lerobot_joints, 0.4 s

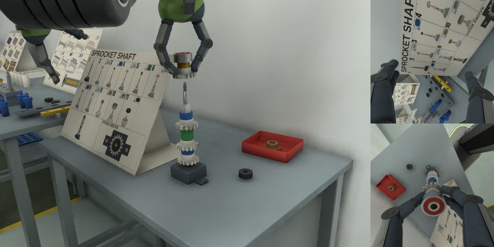R joints -25 -17 128 -37 -93 -119, 366 -164 255, 0 0 -100, -71 70 0, 28, tips 0 -21 144, 12 23 147, -12 24 147. L joints 0 -24 132 0 -104 0, 403 220 263, 69 0 -72, -72 0 -69, 126, tips 0 75 145, 12 -74 147, -12 -74 147. Torso joints 821. Base. Camera -205 -493 350, 82 48 -32, 49 -87 -4
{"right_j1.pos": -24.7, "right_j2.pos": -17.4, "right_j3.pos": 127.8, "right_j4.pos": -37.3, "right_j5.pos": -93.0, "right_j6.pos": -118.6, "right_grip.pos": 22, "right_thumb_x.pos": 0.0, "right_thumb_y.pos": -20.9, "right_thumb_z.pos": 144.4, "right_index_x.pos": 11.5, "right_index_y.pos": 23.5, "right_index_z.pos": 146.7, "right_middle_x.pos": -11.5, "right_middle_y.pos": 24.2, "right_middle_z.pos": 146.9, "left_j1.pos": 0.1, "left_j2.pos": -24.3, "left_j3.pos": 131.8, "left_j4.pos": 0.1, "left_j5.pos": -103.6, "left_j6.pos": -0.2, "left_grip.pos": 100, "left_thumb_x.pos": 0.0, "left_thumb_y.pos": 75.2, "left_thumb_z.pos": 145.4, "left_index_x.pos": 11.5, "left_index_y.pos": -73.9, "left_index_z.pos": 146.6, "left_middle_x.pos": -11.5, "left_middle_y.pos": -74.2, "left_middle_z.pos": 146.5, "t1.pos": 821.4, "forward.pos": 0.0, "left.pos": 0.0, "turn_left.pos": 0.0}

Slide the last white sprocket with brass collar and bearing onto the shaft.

{"right_j1.pos": -23.0, "right_j2.pos": -17.6, "right_j3.pos": 124.3, "right_j4.pos": -35.1, "right_j5.pos": -89.9, "right_j6.pos": -117.6, "right_grip.pos": 10, "right_thumb_x.pos": 0.0, "right_thumb_y.pos": 6.4, "right_thumb_z.pos": 130.4, "right_index_x.pos": 11.5, "right_index_y.pos": 1.2, "right_index_z.pos": 137.7, "right_middle_x.pos": -11.5, "right_middle_y.pos": 0.8, "right_middle_z.pos": 137.0, "left_j1.pos": 0.1, "left_j2.pos": -24.3, "left_j3.pos": 131.8, "left_j4.pos": 0.1, "left_j5.pos": -103.6, "left_j6.pos": -0.2, "left_grip.pos": 100, "left_thumb_x.pos": 0.0, "left_thumb_y.pos": 75.2, "left_thumb_z.pos": 145.4, "left_index_x.pos": 11.5, "left_index_y.pos": -73.9, "left_index_z.pos": 146.7, "left_middle_x.pos": -11.5, "left_middle_y.pos": -74.2, "left_middle_z.pos": 146.5, "t1.pos": 821.5, "forward.pos": 0.0, "left.pos": -0.1, "turn_left.pos": 0.0}
